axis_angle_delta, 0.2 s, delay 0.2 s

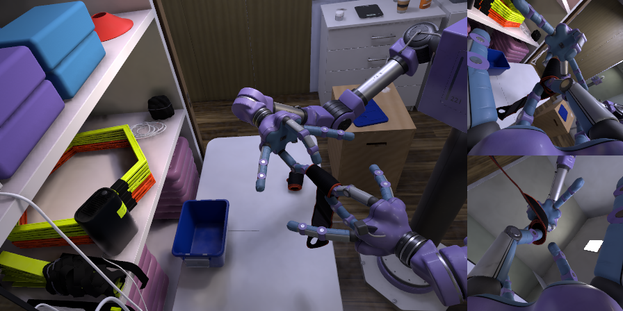R 703 -77 575, 0 99 -14, -8 14 99, 24, tips 0 -22 179, 146 0 157, 0 22 179, -146 0 158. L 705 -3 531, 0 -99 -14, 0 -14 99, 2, tips 0 10 181, 130 0 169, 4 -11 181, -131 0 169. Camera 1078 303 1140, -30 -66 -69, -83 54 -15

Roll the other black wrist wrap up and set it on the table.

right position: -1.7 -0.1 -0.8; rotation: -0.05 -0.98 0.17 47.2; gripper: 2.3; thumb: 0.0 0.0 0.0; index: 0.0 0.0 0.1; middle: 0.0 0.0 0.0; ring: -0.1 0.0 0.0
left position: 0.0 0.0 0.0; gripper: 0.0; thumb: 0.0 -0.7 -0.4; index: 0.0 0.0 0.0; middle: -0.5 1.0 -0.5; ring: 0.1 0.0 0.1
